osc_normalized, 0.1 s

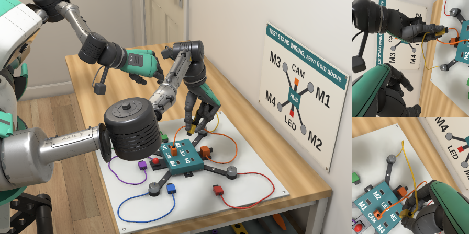R 568 -11 125, -36 -20 -91, 87 27 -41, 7, tips 15 34 125, 24 57 126, 6 57 126, -10 43 56, -22 41 51. L 495 136 202, 37 55 -75, -89 44 -12, 17, tips 15 -24 124, 15 -69 125, 7 -44 74, -10 -40 66, -21 -39 60. Base. Camera 211 -981 779, 26 82 -52, 95 -31 0

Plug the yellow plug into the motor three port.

[-0.005, -0.031, -0.050, 0.023, -0.079, -0.057, 1.00, 0.000, 0.000, 0.000, 0.000, 0.000, 0.000, 0.000, 0.000, 0.000, 0.000, 0.000, 0.000, 0.000, 0.000, 0.000, 0.015, 0.077, -0.037, -0.066, 0.038, 0.069, 0.64, 0.000, 0.000, 0.000, 0.000, 0.000, 0.000, 0.000, 0.000, 0.000, 0.000, 0.000, 0.000, 0.000, 0.000, 0.000, 0.000, 0.000, 0.000]
